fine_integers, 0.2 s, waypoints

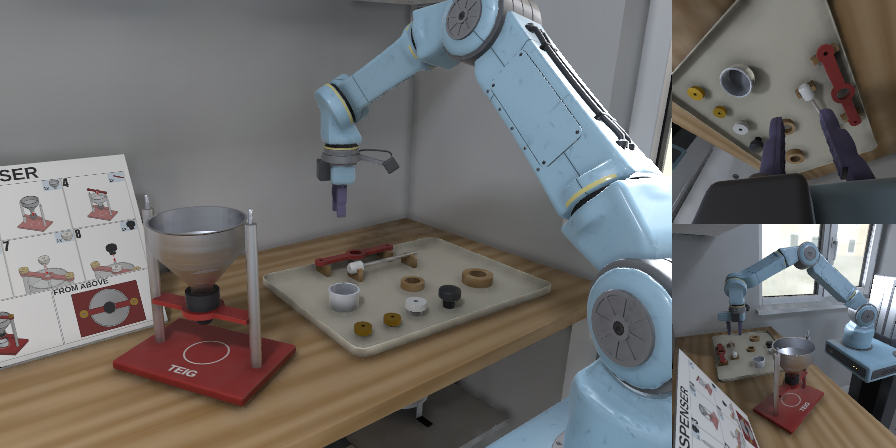R 668 -83 160, -1 0 -100, 90 -43 -1, 34. Base. Camera -119 508 441, 77 -57 -30, -59 -81 1
66794,-8285,15956,-26471,-16793,87,3399,0,0,0

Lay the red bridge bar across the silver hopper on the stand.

68543,-14074,13471,-25265,-18631,58,3400,1,8,0
